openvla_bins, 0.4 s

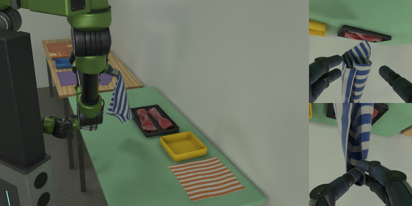R -197 -154 1722, 50 21 84, -79 -28 54, 0, tips 0 -5 146, 12 4 148, -12 3 147. L -329 104 1726, 66 4 75, -71 -31 63, 56, tips 0 37 145, 12 -36 147, -12 -37 147. Base. Camera 1014, 3 -90 -43

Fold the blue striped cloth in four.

128 128 128 128 128 128 0 128 128 128 128 128 128 128 128 128 125 112 140 112 160 152 93 128 125 128 128 131 128 128 130 128 128 128 128
